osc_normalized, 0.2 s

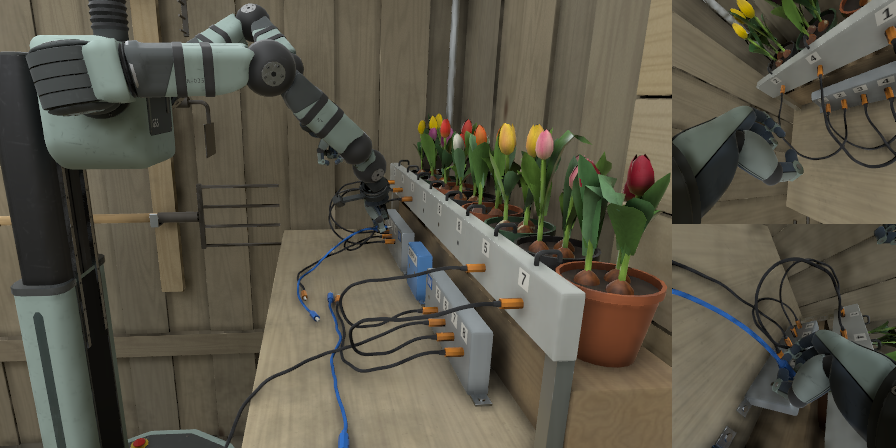R 591 86 894, 28 -1 -96, 3 100 0, 0, tips 11 33 88, 16 50 91, 5 38 52, -8 37 47. L 485 262 1031, 0 0 -100, -77 -64 0, 12, tips 14 -22 90, 14 -57 91, 6 -37 63, -8 -34 55. Base. Camera 429 -961 1198, 5 96 -26, 100 -6 -1

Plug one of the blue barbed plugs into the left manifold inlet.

[0.006, 0.003, -0.002, 0.000, 0.000, 0.000, 1.00, 0.003, -0.005, 0.012, 0.001, 0.005, 0.008, 0.000, 0.000, 0.000, 0.000, 0.000, 0.000, -0.001, -0.002, 0.001, 0.000, 0.000, 0.000, 0.70, 0.000, 0.000, 0.000, 0.000, 0.000, 0.000, 0.000, 0.000, 0.000, 0.000, 0.000, 0.000, 0.000, 0.000, 0.000]
